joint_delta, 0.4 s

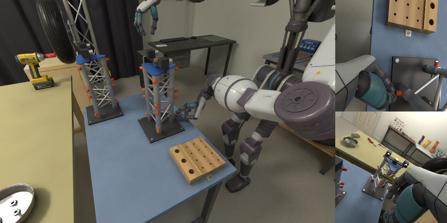R joints 54 82 -39 129 61 -70 47, 561 -380 1134, 0 0 -100, 100 0 0, 28, tips 21 34 153, 34 83 154, 9 82 155. L joints 61 23 -107 110 4 -77 -121, 487 -105 749, 76 -54 -35, 5 -50 87, 0, tips 21 -52 152, 25 -68 155, 8 -55 85. Torso joints 546. Base. Camera 797 528 1283, -29 -75 -60, -93 36 -1

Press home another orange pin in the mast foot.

R500501500501500501500499t500500500i500500500m500500500 L491498495513489481508501t500498499i501503499m500500499
